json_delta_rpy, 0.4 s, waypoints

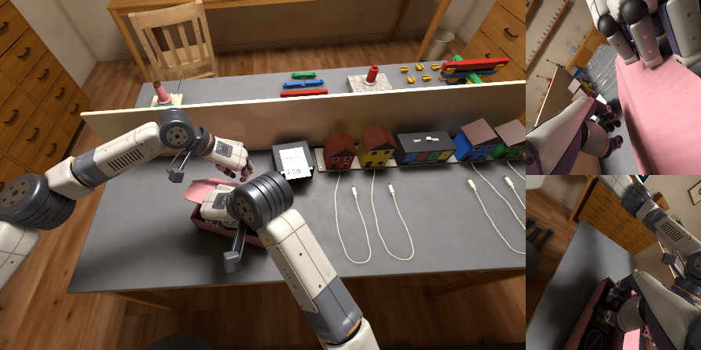R 513 -161 168, 14 -1 -99, 2 100 0, 12, tips 15 33 124, 24 61 125, 6 61 125, -10 40 66, -21 39 60. L 665 -122 129, 16 1 -99, -16 99 -1, 13, tips 15 -33 124, 24 -60 125, 6 -60 125, -10 -40 66, -22 -39 60. Base. Camera 335 -335 696, 51 21 -83, 30 -95 -5

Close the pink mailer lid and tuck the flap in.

{"right": {"position": {"x": 0.1, "y": 0.5, "z": -0.6}, "rotation": {"roll": 0.0, "pitch": 0.1, "yaw": -0.1}, "thumb": {"thumb_x": -0.1, "thumb_y": -0.1, "thumb_z": 0.0}, "index": {"index_x": 0.0, "index_y": 0.4, "index_z": -0.5}, "middle": {"middle_x": 0.0, "middle_y": 0.1, "middle_z": 0.9}, "ring": {"ring_x": -0.3, "ring_y": 0.3, "ring_z": -0.2}, "little": {"little_x": 0.3, "little_y": 0.0, "little_z": 0.0}}, "left": {"position": {"x": -5.5, "y": -0.3, "z": -13.7}, "rotation": {"roll": 0.5, "pitch": 1.4, "yaw": -0.4}, "thumb": {"thumb_x": 0.1, "thumb_y": -0.1, "thumb_z": 0.0}, "index": {"index_x": 0.0, "index_y": 0.5, "index_z": 0.0}, "middle": {"middle_x": 0.0, "middle_y": -0.1, "middle_z": 0.0}, "ring": {"ring_x": 0.0, "ring_y": 0.4, "ring_z": -0.3}, "little": {"little_x": 0.2, "little_y": 0.0, "little_z": 0.0}}}
